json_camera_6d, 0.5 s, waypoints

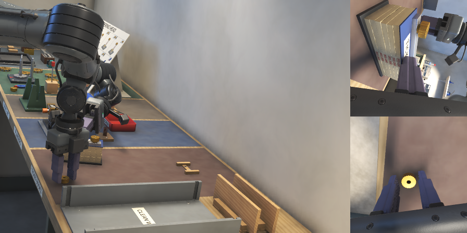R -279 149 1343, -15 95 28, 69 -10 72, 34. L -272 49 1520, -28 54 -79, 6 -82 -58, 0. Base. Camera 577, 15 -95 -28
{"right": {"position": [-0.279, 0.149, 1.343], "rotation": [-0.712, -0.298, 0.636, 0.687, -0.104, 0.720], "gripper": 0.034}, "left": {"position": [-0.272, 0.049, 1.520], "rotation": [0.957, 0.211, -0.200, 0.060, -0.815, -0.576], "gripper": 0.000}, "base": [0.000, 0.000, 0.000]}

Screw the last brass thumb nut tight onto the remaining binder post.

{"right": {"position": [-0.280, 0.154, 1.344], "rotation": [-0.718, -0.298, 0.629, 0.680, -0.108, 0.725], "gripper": 0.034}, "left": {"position": [-0.273, 0.051, 1.521], "rotation": [0.956, 0.215, -0.198, 0.061, -0.810, -0.583], "gripper": 0.000}, "base": [0.000, 0.000, 0.000]}
